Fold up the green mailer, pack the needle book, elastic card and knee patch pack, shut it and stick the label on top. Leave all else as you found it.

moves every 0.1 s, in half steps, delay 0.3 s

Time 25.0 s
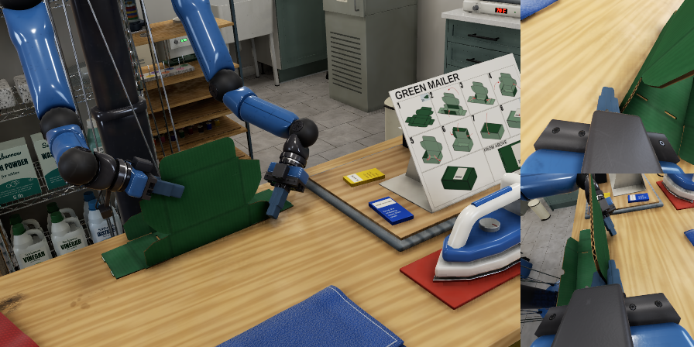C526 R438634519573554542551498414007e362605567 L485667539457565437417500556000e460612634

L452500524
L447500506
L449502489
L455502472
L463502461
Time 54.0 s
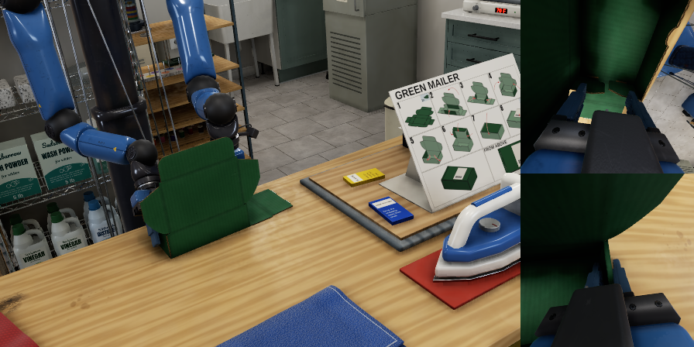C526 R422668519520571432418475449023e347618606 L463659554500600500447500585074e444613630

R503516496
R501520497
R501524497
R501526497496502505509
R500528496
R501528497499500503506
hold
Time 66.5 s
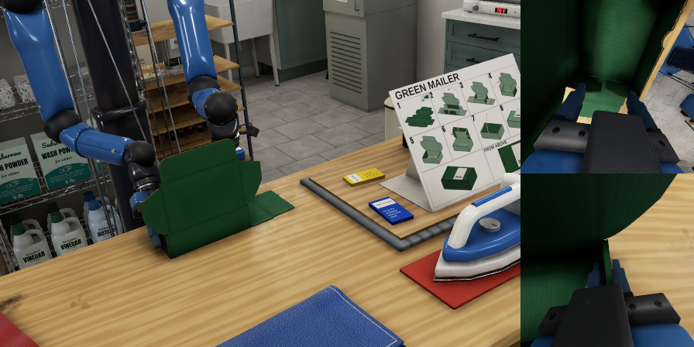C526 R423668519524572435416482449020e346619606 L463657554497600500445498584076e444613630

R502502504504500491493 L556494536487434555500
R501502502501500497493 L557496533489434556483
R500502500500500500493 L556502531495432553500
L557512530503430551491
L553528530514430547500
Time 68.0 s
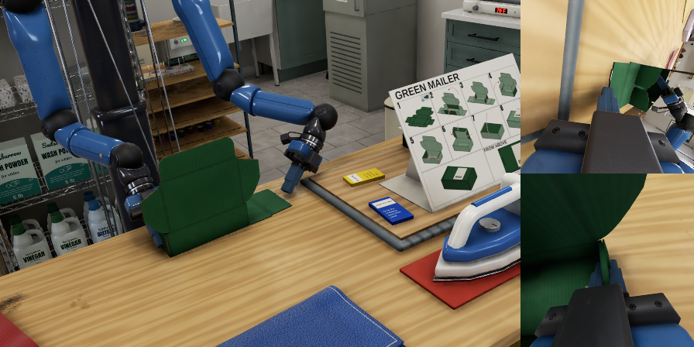C526 R423668521535573442415500448013e343619609 L496670574447566447443425465000e461614646

hold
L499500503
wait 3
R499502498502500495500
R499502498506500490500
R498502496508500489500
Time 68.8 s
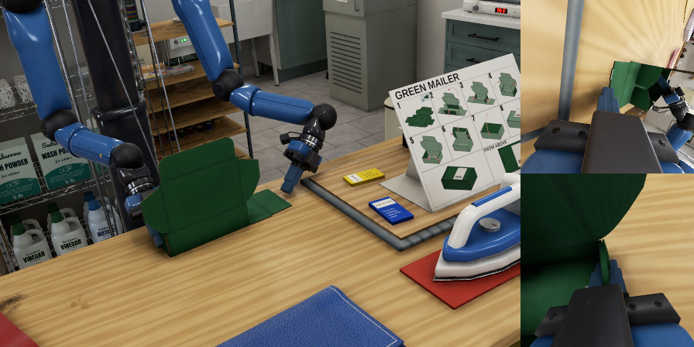C526 R423668521536573442415500448013e343619609 L496670574447566447443426465000e461614646

R498502496508500489500 L497500499
L485500494
L471500488
L465500485500498500500
L467500486
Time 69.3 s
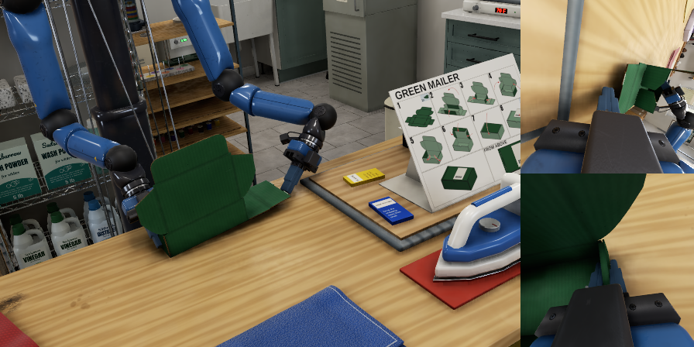C526 R422668520541573445415509448013e343619609 L496670574447566447443426465000e461614646

R500502500497500504500 L481500490
R501502502494500510500 L493498495498500501510
R504504503492500511500 L493480495495500507506
R504504503494500510500 L484458491493500513524
L473442483497500506500
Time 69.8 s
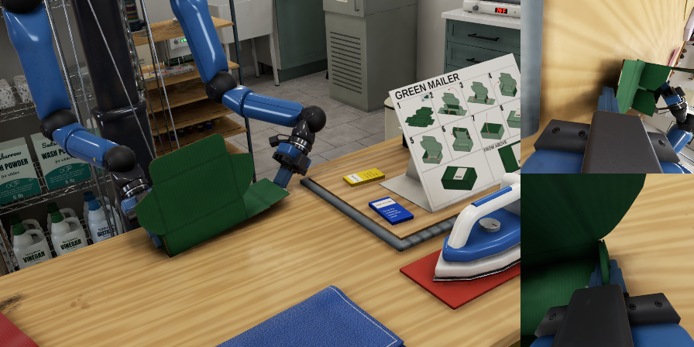C526 R422668520541573445415509448013e343619609 L488670571447566447443426464000e455616648

L462438475501500497539
R500502500500498500500 L451448468506500490500
L443462463509498484540
L442474461508496482527
L445484462504494482500
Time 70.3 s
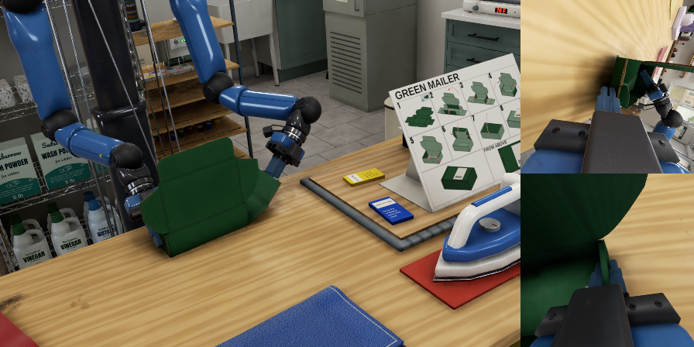C526 R423668520536573442414500448013e343619609 L483659568445563445446423466008e452617649

L453494464502494483500
L464502467500494484500
L470510471500492479496
L473518471502492474500
L478526473504492466500
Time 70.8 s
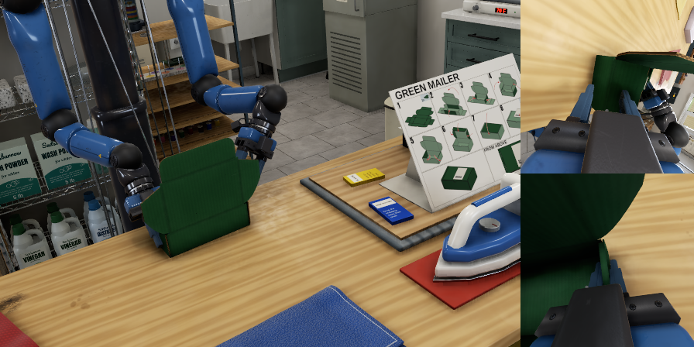C526 R423668520536573442415501448013e343619609 L468652558459574447436435459049e444618652

L488534477507490458510
L497532481510492451500
L502530487511494449500
L506532490512496446503
L508528493513496445485
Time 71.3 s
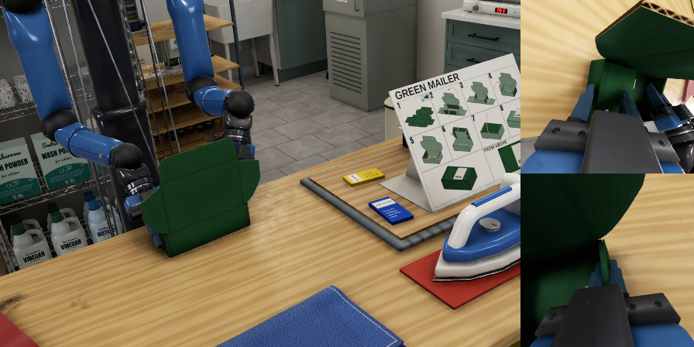C526 R423668520536573442415500448013e343619608 L461658551486584448423457452046e439618655

L510520497513498452500
L513514500509500463484
L516512500505500472500
L514510501500502479490
L516508500497502481490
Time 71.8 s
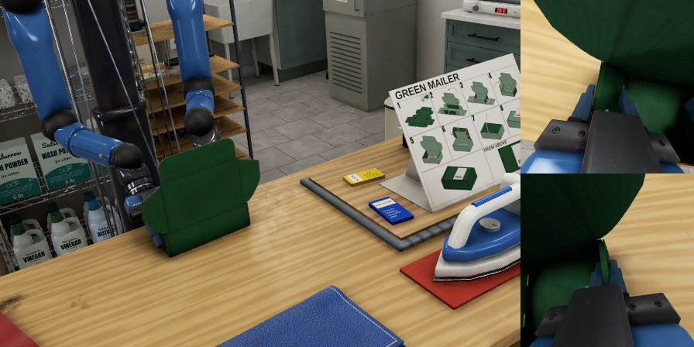C526 R423668520536573442415500448013e343619609 L463664548531585457415504447045e437618653

L519508501495502482490
L522510502496500484490
L523512504500498487490
L520514503501496490500
hold
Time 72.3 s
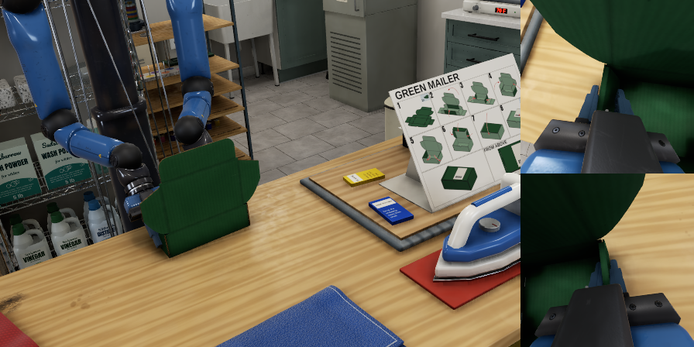C526 R422668520536573442414500448013e344619608 L466665549546576454416520450030e437618656

R502502499500498500500 L517518502501496490496
L516522500501498486500
L514526501
L513530502503496496490
L513530502504496498490
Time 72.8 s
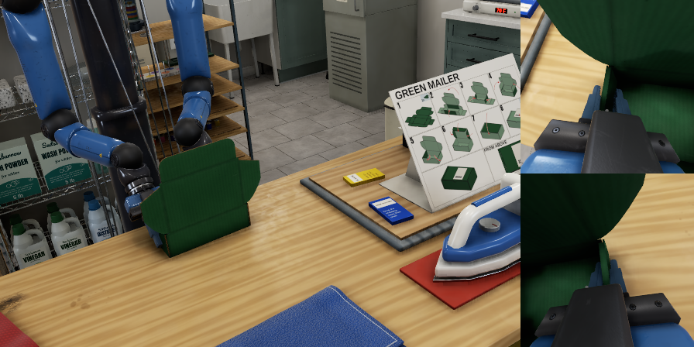C526 R423668520535573441414500449013e344619608 L467664549551572452417524449026e437619656

L513526502504496498490
hold
hold
hold
L507520501504498498494
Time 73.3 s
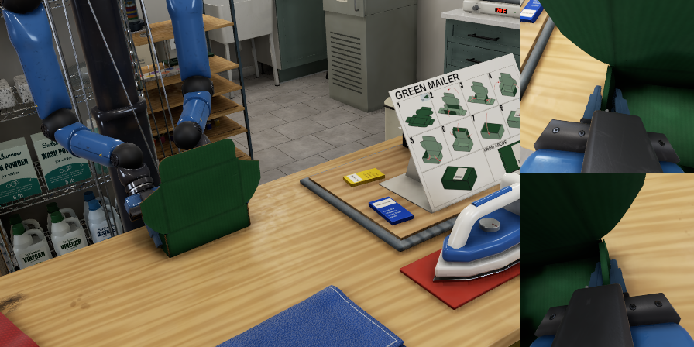C526 R422668520535573441414500449013e344619608 L468666549552570451418526449023e437619657

hold
L507520501504496498500
hold
hold
hold
hold
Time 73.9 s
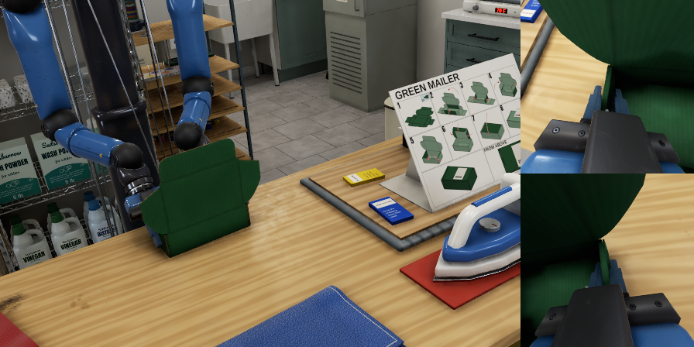C526 R422668520535573441414500449013e344619608 L468666549552570452418526449022e437619656

L504522500
L504526500
L504530498
R503502501 L504532498502498499508
L504534498
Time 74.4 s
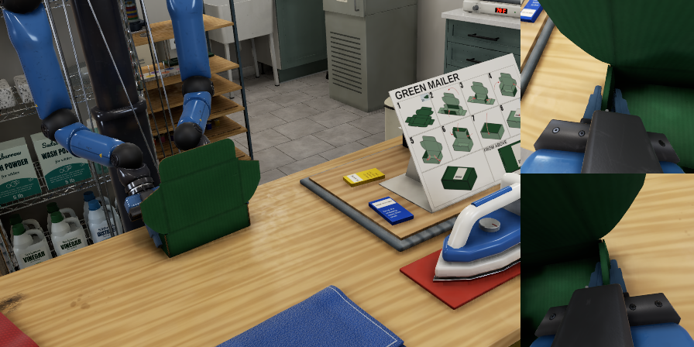C526 R422668520535573441414500449013e344619608 L468666549552570452418527449023e437619656

L503534501504496498500
L503530501
L502528499504496498510
L504522498504496498497
L504518500501496497490
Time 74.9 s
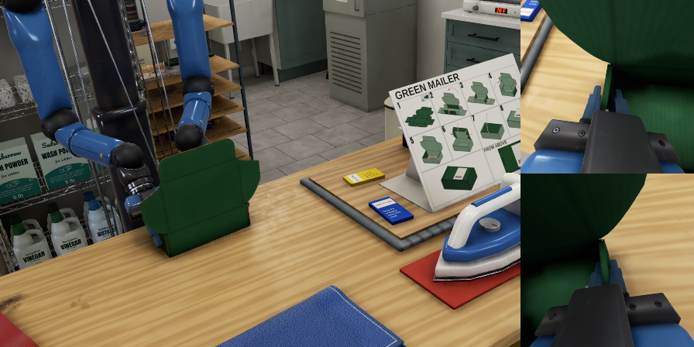C526 R422668520535573441414500449013e344619608 L468667549552570451417526450025e437619656

hold
L504518500499496498493
L507520501
L504522500
hold
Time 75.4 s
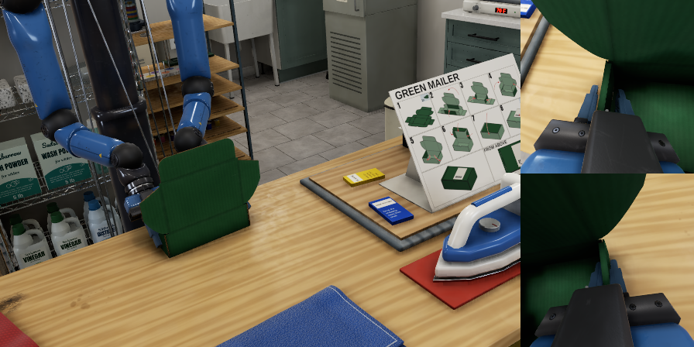C526 R422668520535573441414500449013e343619608 L468669549552571453418527450029e437619655

L504522500499498498500
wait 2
L504518500
L504514498
L504508498
L504502498
L504496498
L502492499
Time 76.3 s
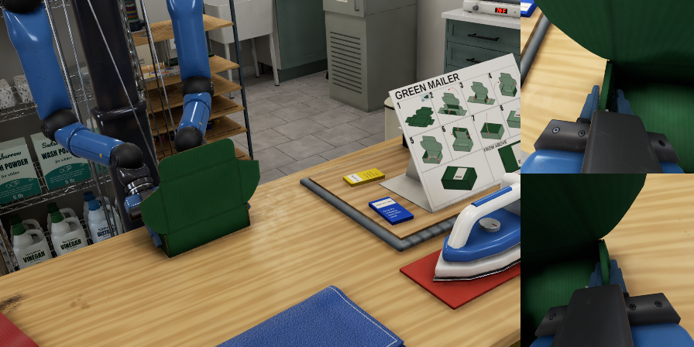C526 R422668520535573441414500449013e343619608 L468669549552571453418527449029e437619655

L501492497499500498503
L501496497499500498503
hold
hold
hold
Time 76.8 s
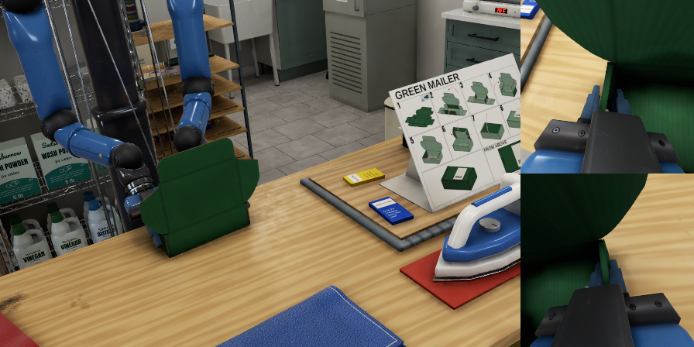C526 R422668520535573442414500448013e343619609 L468668549553571453418528449028e437619656

hold
hold
R502502499500500500529 L500502500501500502511
hold
hold
hold
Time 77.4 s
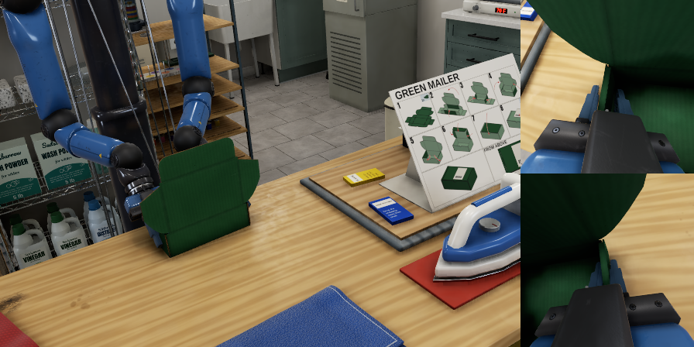C526 R423668520536573442415500448013e343619609 L468668549553570453419528449031e437619656

L502500499
hold
hold
hold
R500498500 L499498503
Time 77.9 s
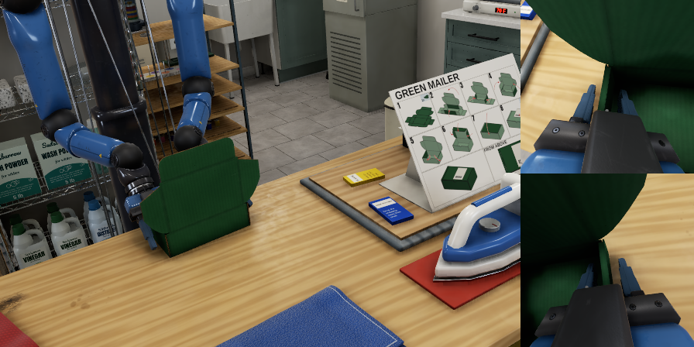C526 R423669520536573442415500448042e343619608 L468668549553571453418527449042e437619656

R497482506 L492480507
R492460514498500501503 L486458512500500500503
R486440521 L480438518
R483426527500500500510 L477426524498498501512
R483418527 L477418529490498515500
R484418529500498500520 L481418528483500527506
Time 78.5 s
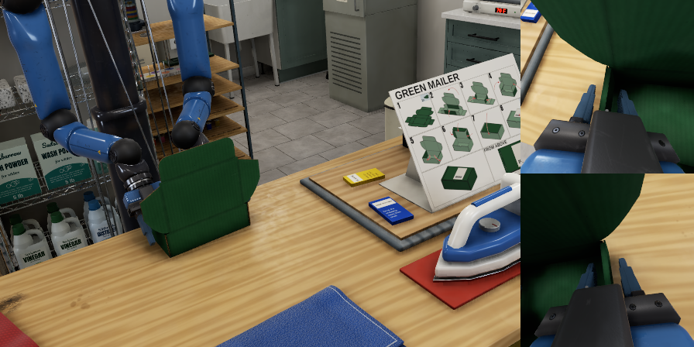C526 R421663522535573442415500448042e341619611 L466661550553571453418527449042e437619659

R477426542 L492432523482500530500
R472444556500498500517 L498452517484500525500
R471470555 L499474510490500515500
R474490544
R485500526
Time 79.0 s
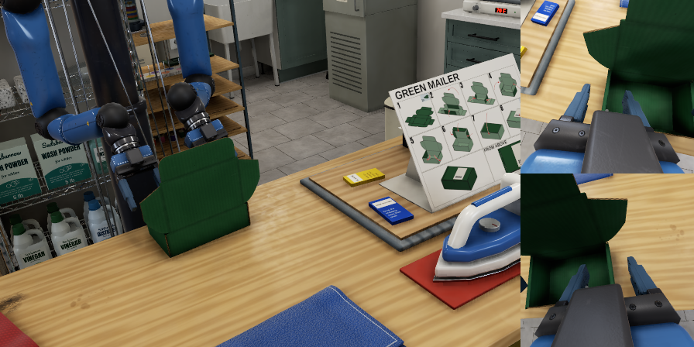C526 R416643531536573442415500447072e336618615 L461642557541573446416508447060e437619666

hold
hold
hold
hold
hold
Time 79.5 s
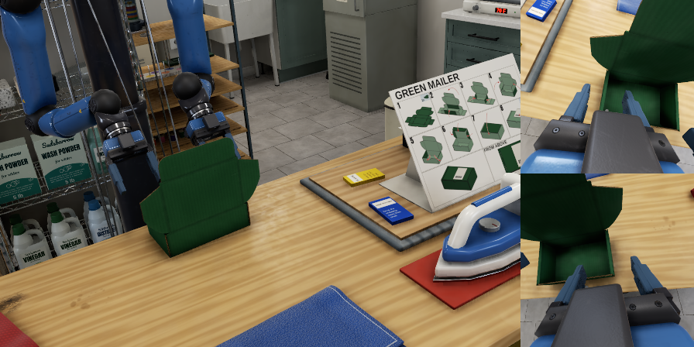C526 R411639541536573442415500447083e328617620 L461639558536573443415500447060e436618668

R497498504
R497496504 L499498503
R497498504
hold
hold
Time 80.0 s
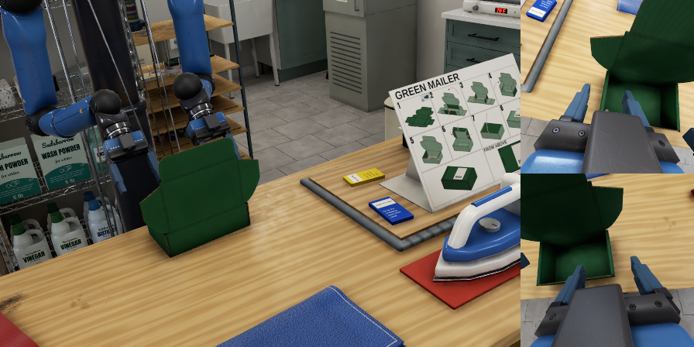C526 R411639541536573442415500447083e328617620 L461639558536573443415501447060e436618668

hold
B500502501
B501507502
B502514505
B503523508
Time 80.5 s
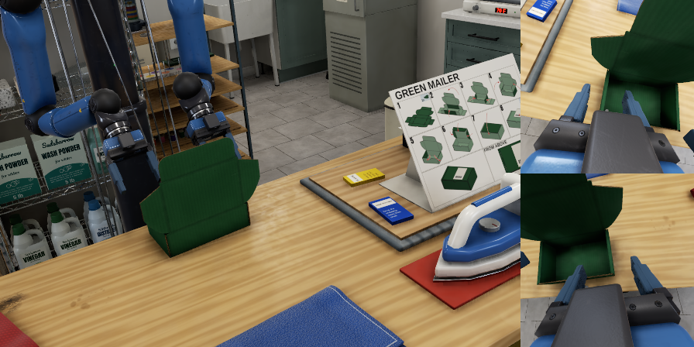C526 R411639541537573442415500447083e328617621 L461639558537573443415501447060e436618669

B504531511
B505538513
B506544516
B506550518
B506554519
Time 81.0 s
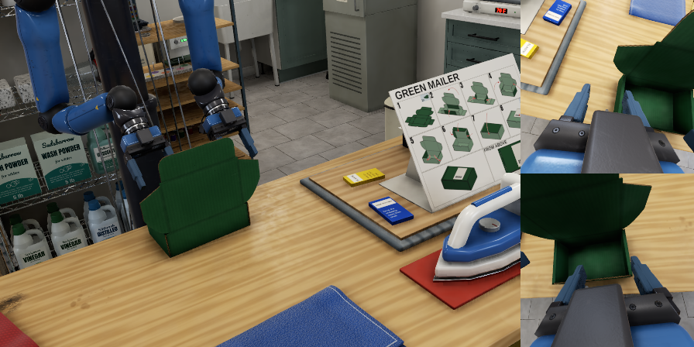C526 R425639546538573443417500444083e337617623 L474639565538573444417501444060e445618673

B506557520
L501500502 B507560522
B507562523
B507563522
B507562522
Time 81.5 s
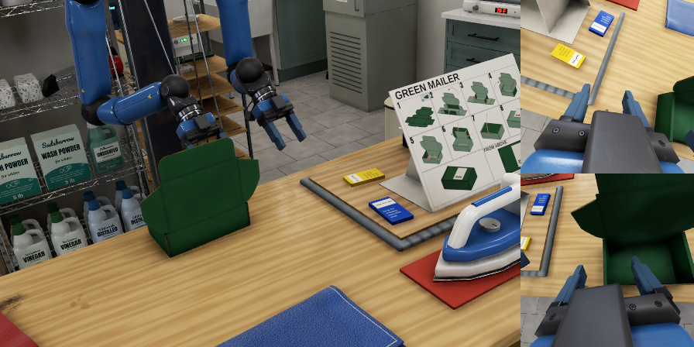C526 R464639563543573447422500438083e372617633 L512639586543573447422501438060e475618693

B507560522
B507557520
B507553519
B506548517
B505542515
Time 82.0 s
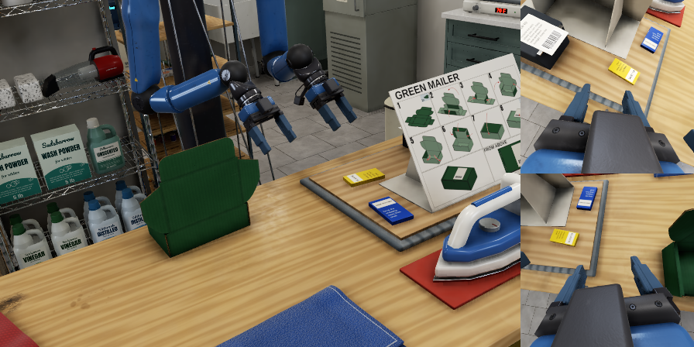C526 R500639582546573450427500432083e399617643 L546639608546574450427500432060e498618710

B504535513
B504529511
B503521508
B502513505
hold
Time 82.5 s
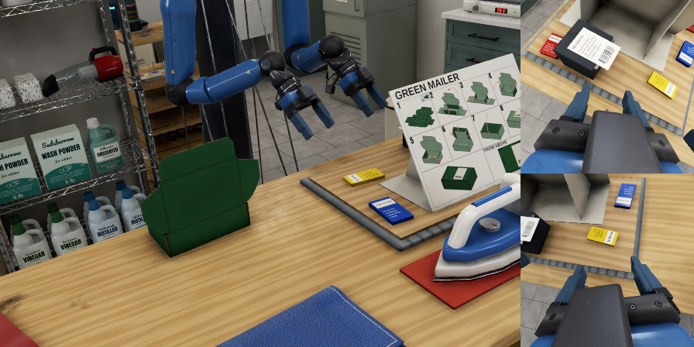C526 R527639600549573453431500427083e426617655 L572639629549573453431500428060e520618729

hold
hold
hold
hold
hold
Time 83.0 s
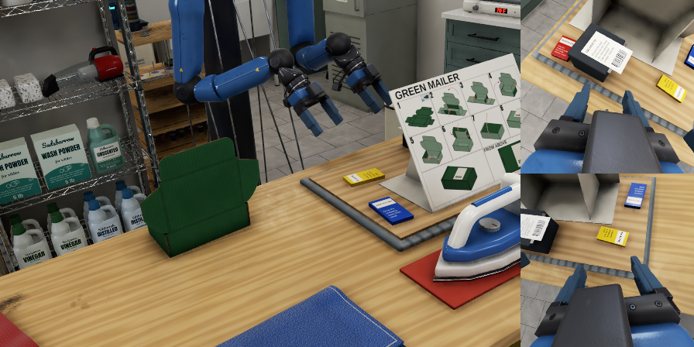C526 R531639602550573453432500427083e429617657 L575639631550573454432500427060e522618731

R504498482501500502500 L524498507504504503500
R502494458502502504500 L548498513510510506504
R503492430505502504500 L570496516514516508500
R506490410506502506503 L587496521517520511507
R509492404506502506500 L597496523520522512500
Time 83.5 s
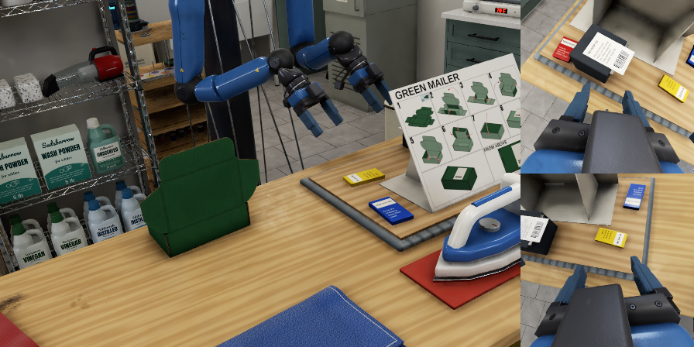C526 R531639599549574454432500427083e430617657 L578639632548575455430501428060e522618730

R513496406506502506500 L599498523520522512503
R518502408507504508500 L599498523518520513500
R526506410505504509500 L598502522517520511500
R533514414506504506500 L597512511515522510500
R538524420506504506500 L591520500510522510504
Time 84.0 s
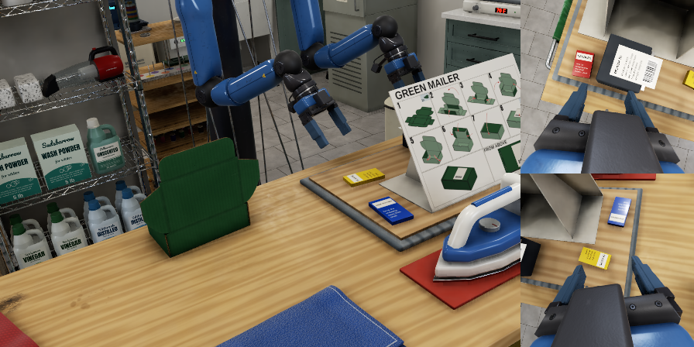C526 R533637575545579457430500428086e447619649 L603638638530587460417504444070e532618716

R545530423507502508500 L572522495507518508500
R548532426507502508503 L551520493503512505500
R549532428506504506500 L526512493501506502500
R548532433505504504500
R537526446505502504500
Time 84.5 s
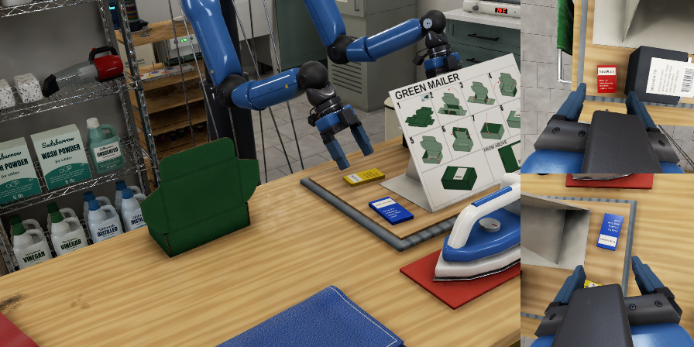C526 R544644551537584461429500430086e465614631 L626643639514593465408500461074e554611704

R526516463504502503500
R513508482
R504502495500500500500
hold
hold
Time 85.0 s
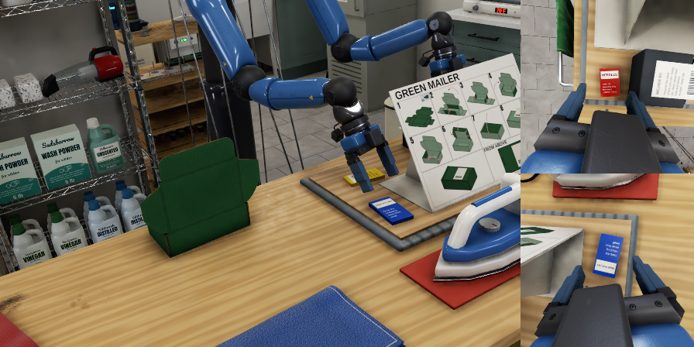C526 R554651536533588465427500432089e479605615 L628644638514593465407500463074e557610702

R482500521 L483500519
R465502537 L467500536
R457500542 L459500543
R461498537 L463498536
R492500507 L492498507
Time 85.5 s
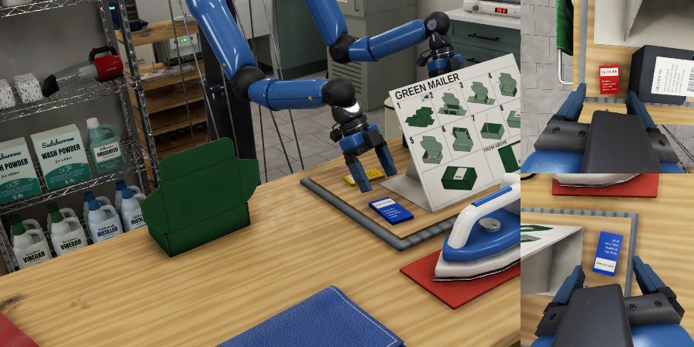C526 R550651540533588465427500432089e476607618 L625644642514593465407500463074e553612705

R525500475 L525500475
R542502456 L542504456
R542504456 L542504456
R525500475 L524500473
R504496495
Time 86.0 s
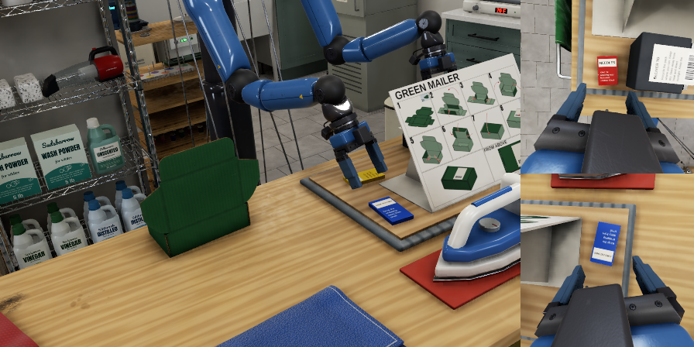C526 R549650541533587464427500432089e474609620 L624643643514593465407500463074e551613706

hold
hold
hold
hold
R504504495 L504504495
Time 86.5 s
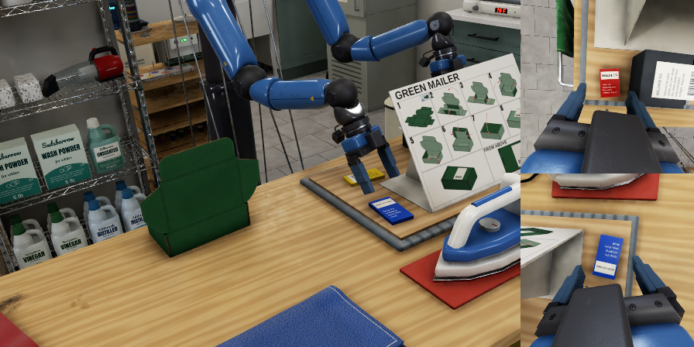C526 R553651536533587465427500432089e479605615 L628644638514593465407500463074e557610702

R504504495 L504504495
R501500497
hold
hold
hold
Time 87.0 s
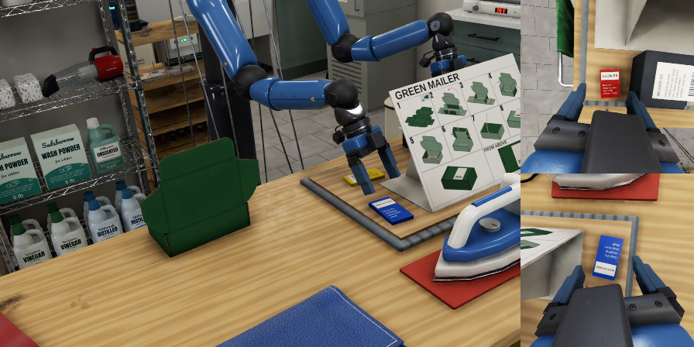C526 R554651535533588465427500432089e480604614 L629644638514593465407500463074e557610702

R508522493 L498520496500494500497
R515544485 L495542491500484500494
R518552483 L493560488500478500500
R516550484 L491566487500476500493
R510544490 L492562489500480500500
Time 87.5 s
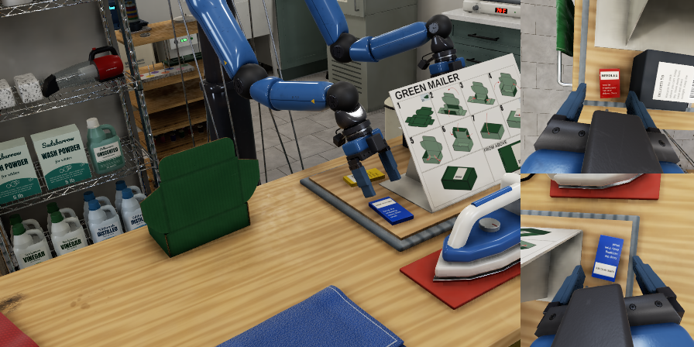C526 R555656534533588465427500432089e481603613 L628649637516593466410500457074e555611702

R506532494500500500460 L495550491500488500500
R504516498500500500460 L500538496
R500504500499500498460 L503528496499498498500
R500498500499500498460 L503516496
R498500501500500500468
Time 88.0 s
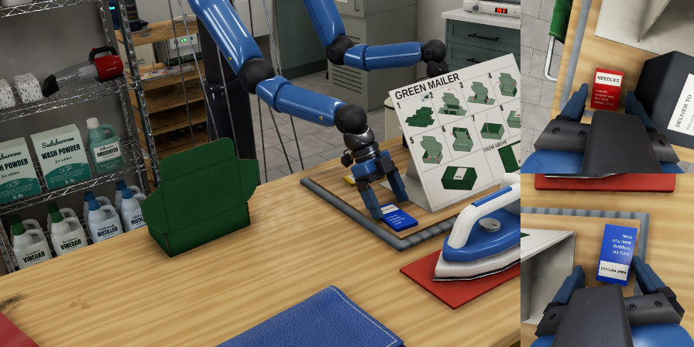C526 R558666531533588465427500432089e485599609 L627663634520593469417500445067e552612702

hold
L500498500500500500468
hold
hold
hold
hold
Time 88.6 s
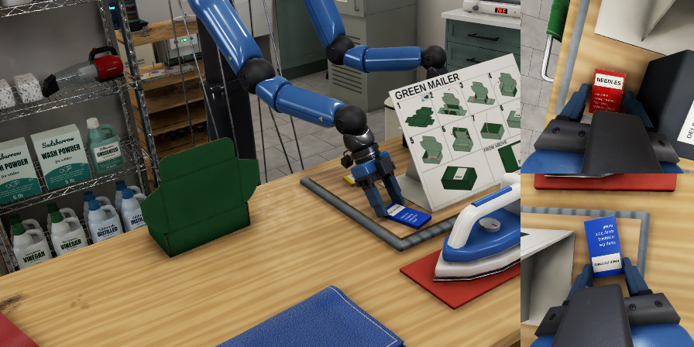C526 R558666531533587465427500432056e485599609 L627666634521593469417500444067e552611702

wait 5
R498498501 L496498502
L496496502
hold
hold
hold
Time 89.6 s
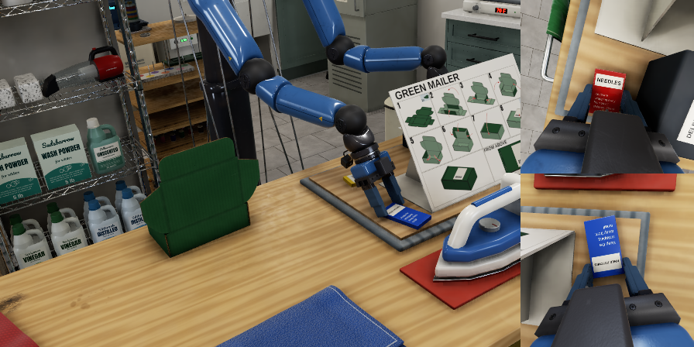C526 R558666532533588465427500432056e484599609 L627666634521593469417500444054e552612702

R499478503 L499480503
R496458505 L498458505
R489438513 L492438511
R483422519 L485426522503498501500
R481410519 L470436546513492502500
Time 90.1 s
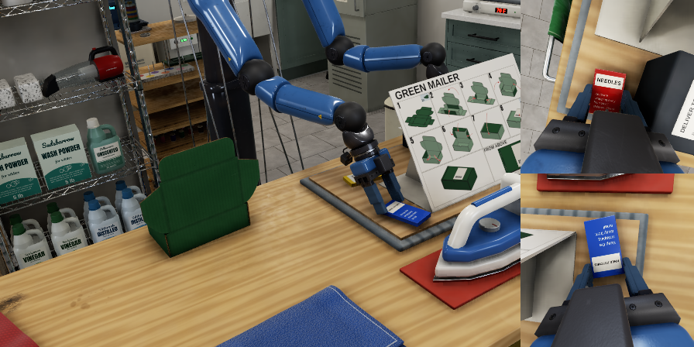C526 R558663532533587465427500432056e484600610 L627663634521593469417500444054e552612702

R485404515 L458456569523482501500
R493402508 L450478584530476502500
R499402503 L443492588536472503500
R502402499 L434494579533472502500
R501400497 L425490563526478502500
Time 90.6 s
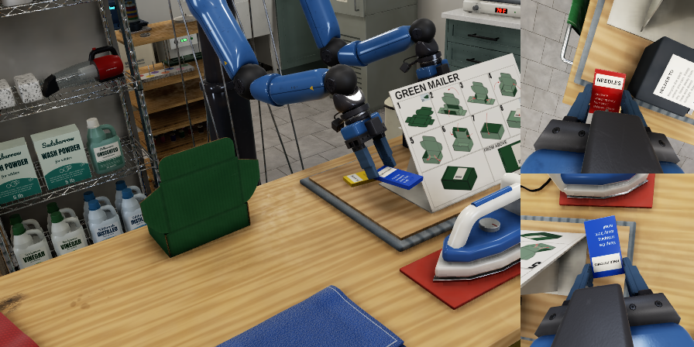C526 R554638536533587464427500432056e480603614 L618647649523596485424508435054e546614706

R502400499 L419482523510490501500
R500404500 L415472482496500500500
R500420500 L421468452482510501500
R500444500 L429468432474516498500
R500472500 L434468424470518498500
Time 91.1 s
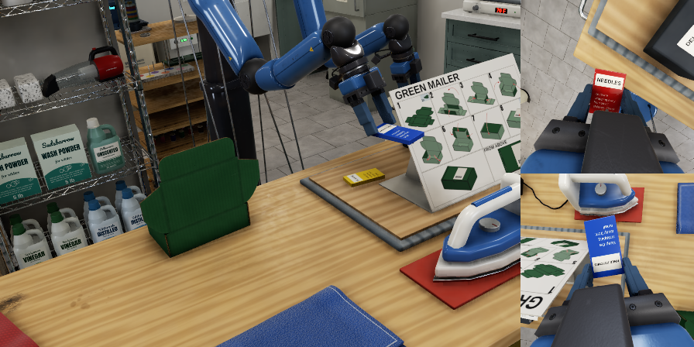C526 R554611536533587465427500432056e486597608 L598643659524597503434518427054e535617712

L437468425470520498500
L447474440477516499500
R500498500 L461482458482512501500
L480490477
L493496492496502500500
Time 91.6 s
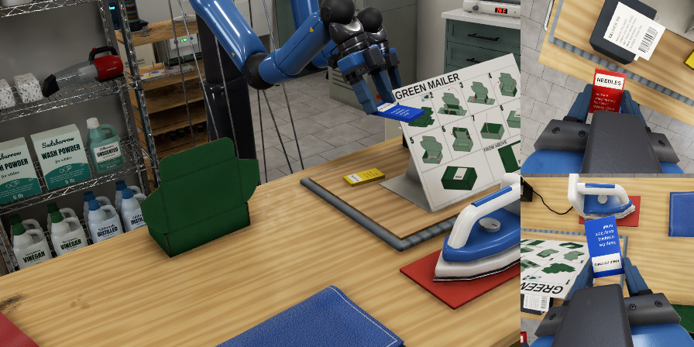C526 R554603536533588465427500432056e488595606 L580634641524594476424503436054e530618715

hold
hold
hold
B499496499
B499491498
B498485497
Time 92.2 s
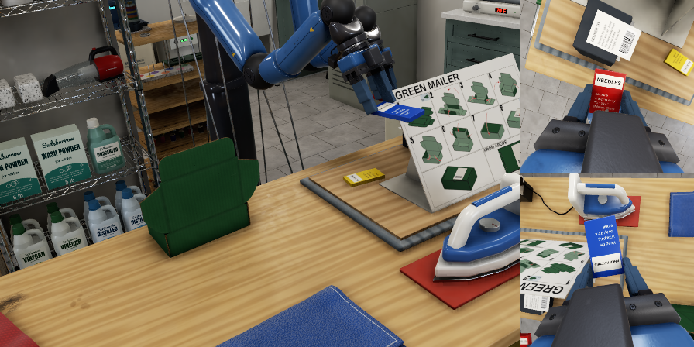C526 R554603536533587465427500432056e488595606 L578633638523593471422500438054e530618715

B497479495
B495472493
B494467492
B494462491
B494458490
